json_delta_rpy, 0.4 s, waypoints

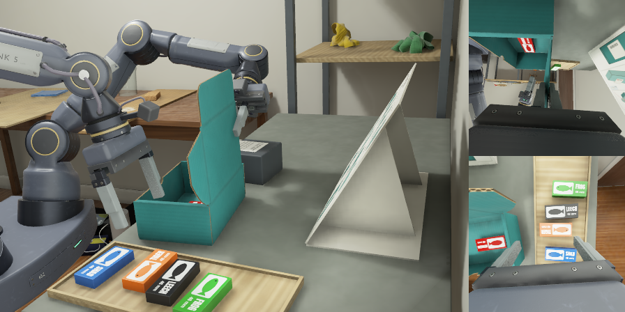R 471 -167 920, 27 -2 -96, -11 -99 -1, 109. L 561 118 969, -5 -87 -50, 100 -8 4, 7. Base. Camera 820 -833 1237, -25 92 -31, 97 24 -6

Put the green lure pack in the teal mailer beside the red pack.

{"right": {"position": {"x": 54.5, "y": -74.7, "z": -22.7}, "rotation": {"roll": -0.3, "pitch": -0.1, "yaw": -0.5}, "grip": 1.00}, "left": {"position": {"x": 0.0, "y": 0.4, "z": -0.7}, "rotation": {"roll": 0.3, "pitch": 0.3, "yaw": 0.2}, "grip": 0.00}}
